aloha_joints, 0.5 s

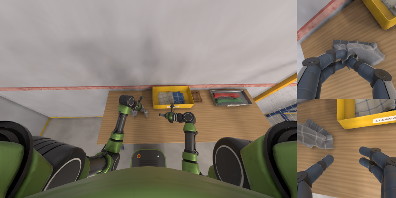R joints 9 -20 119 60 -83 68, 430 -133 209, 49 26 -83, 9 -96 -25, 47, tips 0 -33 146, 12 32 147, -12 31 147. L joints -14 -3 116 24 -97 65, 512 95 235, 57 7 -82, -48 -78 -40, 0, tips 0 5 141, 12 -7 144, -12 -8 144. Torso joints 837. Base. Head 0 58. Camera 101 0 978, 53 0 -85, 0 -100 0
[-0.250, -0.057, 2.016, 0.416, -1.687, 1.129, 0.00, 0.000, 0.005, 0.141, 0.012, -0.007, 0.144, -0.012, -0.008, 0.144, 0.159, -0.357, 2.074, 1.049, -1.456, 1.196, 0.37, 0.000, -0.033, 0.146, 0.012, 0.032, 0.147, -0.012, 0.031, 0.147, 0.837, 0.000, 0.000, 0.000, -0.001, 1.014]

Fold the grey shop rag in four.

[-0.251, -0.062, 2.030, 0.411, -1.684, 1.117, 0.00, 0.000, -0.014, 0.130, 0.012, 0.011, 0.135, -0.012, 0.010, 0.135, 0.160, -0.361, 2.076, 1.051, -1.452, 1.186, 0.37, 0.000, -0.033, 0.146, 0.012, 0.032, 0.147, -0.012, 0.031, 0.147, 0.837, 0.000, 0.000, 0.000, -0.001, 1.013]
